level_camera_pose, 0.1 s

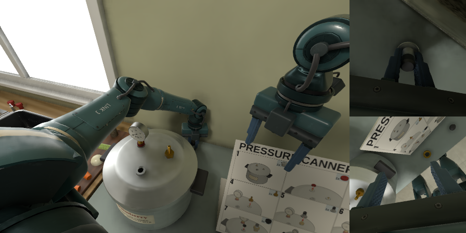R 196 261 220, 0 100 0, 60 0 -80, 75. L 86 574 518, -1 100 0, 100 1 0, 21. Base. Head 35 38. Camera 1418, 0 61 79, 100 0 0
R549565305500600500560500420075 L521643380499600500600501500021 B500500500 E500500

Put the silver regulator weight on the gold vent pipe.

L521638380499600500600501500014
